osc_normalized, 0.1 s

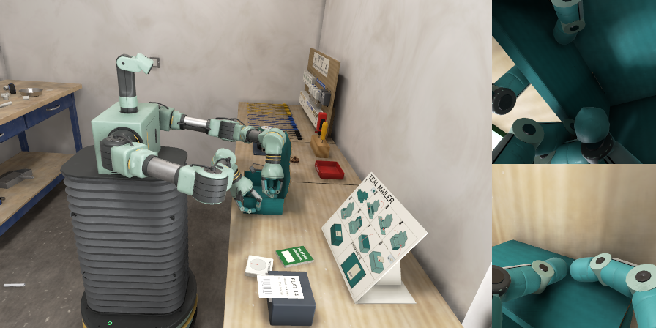R 518 -120 27, 55 -1 -83, -71 51 -48, 9, tips 0 -15 144, 10 0 141, -13 4 145. L 579 -119 64, 0 -32 -95, 3 95 -32, 38, tips 0 -36 98, -18 7 121, 16 19 102. Base. Camera 422 -1215 721, 4 91 -42, 100 -2 6

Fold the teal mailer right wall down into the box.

[0.000, 0.000, 0.000, 0.000, 0.000, 0.000, 1.00, -0.006, -0.017, 0.004, 0.011, -0.002, 0.003, -0.037, 0.012, 0.016, -0.004, -0.005, 0.050, 0.000, 0.004, 0.006, 0.68, 0.000, 0.019, 0.007, 0.000, 0.000, 0.000, -0.012, 0.000, -0.006, 0.000, 0.000, 0.000]
